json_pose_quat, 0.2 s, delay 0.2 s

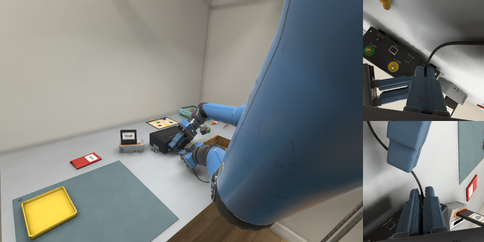R 615 -211 54, 18 72 -67, 4 68 73, 8. L 554 -208 41, 85 -25 -46, 5 91 -41, 2. Base. Camera 126 295 447, 62 -70 -36, -73 -68 6
{"right": {"position": [0.615, -0.211, 0.054], "rotation": [0.074, 0.051, 0.913, 0.397], "gripper": 0.008}, "left": {"position": [0.554, -0.208, 0.041], "rotation": [0.485, -0.083, 0.849, -0.192], "gripper": 0.002}, "base": [0.000, 0.000, 0.000]}

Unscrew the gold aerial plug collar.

{"right": {"position": [0.615, -0.210, 0.053], "rotation": [0.072, 0.039, 0.978, 0.191], "gripper": 0.000}, "left": {"gripper": 0.000}, "base": [0.000, 0.000, -0.001]}
